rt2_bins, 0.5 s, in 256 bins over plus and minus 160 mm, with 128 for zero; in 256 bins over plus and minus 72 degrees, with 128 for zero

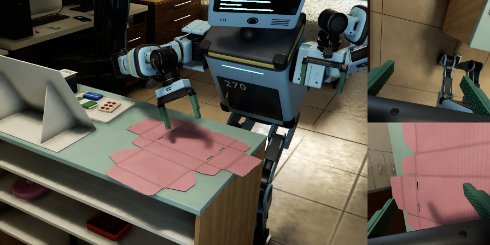R 573 -35 104, 26 52 -81, 9 -85 -52, 110. L 292 319 214, 0 0 -100, 0 -100 0, 110. Base. Camera 1686 597 726, -78 -44 -44, -50 86 3

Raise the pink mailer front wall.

0 119 114 121 125 144 119 0 128 128 128 128 128 128 0 128 128 128
